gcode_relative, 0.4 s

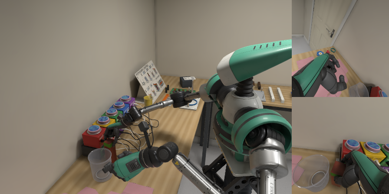R 639 -149 143, 30 40 -87, 82 -57 2, 25, tips 14 19 124, 15 72 125, 7 45 62, -10 43 56, -22 41 51. L 546 235 353, 50 -73 -47, -76 -63 18, 15, tips 17 -26 106, 17 -68 107, 6 -44 74, -10 -40 66, -21 -39 60. Base. Camera 415 858 895, 1 -90 -43, -100 1 -4

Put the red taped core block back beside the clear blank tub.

T1 G91 G1 X7.2 Y-2.3 Z-6.9 A0.0 B0.0 C0.0 S9.3
T2 G91 G1 X0.0 Y0.0 Z0.0 A0.0 B0.0 C0.0 S14.7
